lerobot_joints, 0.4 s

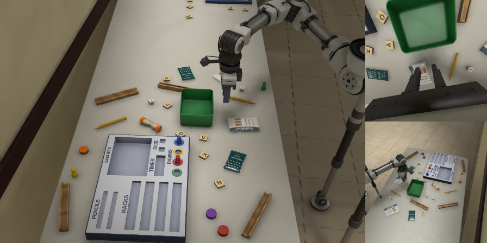R joints 60 105 -82 114 106 -91 54, 681 -9 104, 1 0 -100, 2 -100 0, 29. Torso joints 472. Base. Camera 797 1136 1056, 2 -73 -69, -100 -4 1
{"j1.pos": 60.0, "j2.pos": 104.6, "j3.pos": -82.0, "j4.pos": 113.5, "j5.pos": 106.3, "j6.pos": -91.0, "j7.pos": 53.9, "grip.pos": 26, "t1.pos": 472.5, "forward.pos": 0.0, "left.pos": 0.0, "turn_left.pos": 0.0}

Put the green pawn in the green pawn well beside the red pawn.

{"j1.pos": 77.8, "j2.pos": 102.5, "j3.pos": -78.4, "j4.pos": 125.4, "j5.pos": 107.0, "j6.pos": -91.9, "j7.pos": 48.3, "grip.pos": 26, "t1.pos": 472.3, "forward.pos": -0.2, "left.pos": -0.3, "turn_left.pos": 0.0}
